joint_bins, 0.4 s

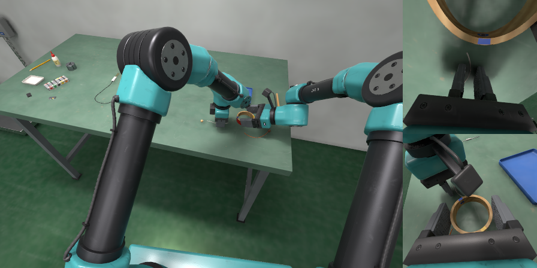R joints 5 47 92 70 49 47, 662 -110 903, 29 87 -39, 95 -32 0, 74. L joints -24 54 94 -27 44 139, 649 -2 864, 0 0 -100, -100 -6 0, 20. Camera 46 9 1497, 64 8 -77, 12 -99 0

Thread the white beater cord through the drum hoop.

128 128 128 128 128 128 186 128 127 127 129 129 127 53
